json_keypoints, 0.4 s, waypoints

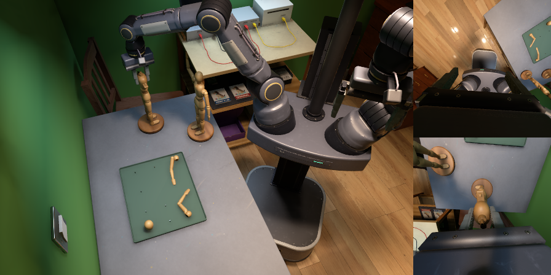R 144 -675 267, 0 0 -100, 74 -67 0, 35. L 371 71 547, 0 0 -100, 0 -100 0, 110. Base. Camera 971 -83 1088, -60 -23 -77, -35 94 -1
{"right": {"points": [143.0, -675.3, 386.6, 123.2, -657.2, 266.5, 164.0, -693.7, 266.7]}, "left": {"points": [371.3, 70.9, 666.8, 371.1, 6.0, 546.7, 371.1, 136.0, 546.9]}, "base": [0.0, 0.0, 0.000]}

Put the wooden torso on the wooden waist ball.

{"right": {"points": [142.8, -675.5, 386.5, 117.3, -652.1, 266.5, 169.1, -698.7, 266.6]}, "left": {"points": [371.0, 71.5, 667.1, 370.9, 6.5, 547.1, 370.9, 136.5, 547.1]}, "base": [0.1, 0.1, 0.000]}
